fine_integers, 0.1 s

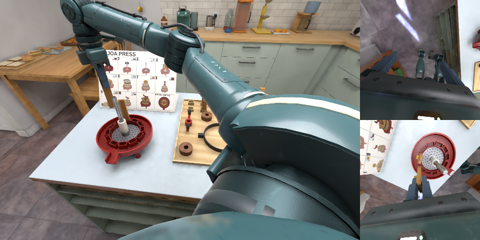R 599 -267 257, -1 0 -100, -98 20 1, 11. L 413 225 342, 0 0 -100, 0 -100 0, 110. Base. Head -50 41. Camera 84 -64 511, 49 -58 -66, -76 -65 0
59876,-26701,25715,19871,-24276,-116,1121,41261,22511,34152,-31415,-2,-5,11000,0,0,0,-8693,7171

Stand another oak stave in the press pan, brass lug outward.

59799,-26765,21415,19871,-24276,-116,630,41280,22538,34149,-31415,-5,-4,11000,-18,-10,-2,-8674,7168
